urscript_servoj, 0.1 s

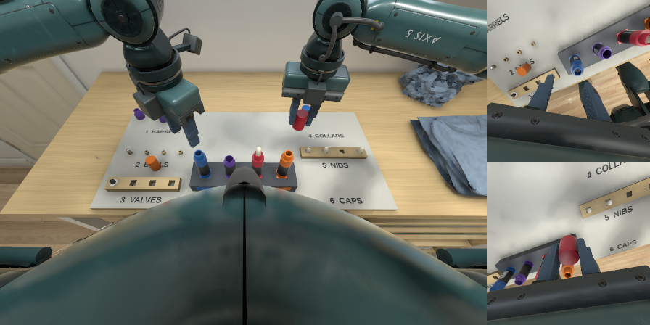R joints 91 39 -85 110 -87 95 -101, 420 -132 172, 0 0 -100, -14 -99 0, 28. L joints 92 40 -79 124 97 -99 44, 351 120 199, 1 -1 -100, -64 -77 0, 46. Torso joints 368. Base. Head 0 57. Camera 99 -1 483, 54 0 -84, 0 -100 0
servoj([1.5944, 0.6737, -1.4820, 1.9143, -1.5218, 1.6652, -1.7624]) # right
rq_move(191) # right
servoj([1.6064, 0.7022, -1.3832, 2.1567, 1.7007, -1.7217, 0.7747]) # left
rq_move(148) # left
set_torso([0.368])
set_base([0.000, 0.000, 0.0000])
set_head([0.0024, 0.9989])

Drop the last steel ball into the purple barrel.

servoj([1.6497, 0.5771, -1.4782, 1.9718, -1.4596, 1.6718, -1.6552]) # right
rq_move(255) # right
servoj([1.5844, 0.8424, -1.4029, 2.1558, 1.6666, -1.7061, 0.7591]) # left
rq_move(194) # left
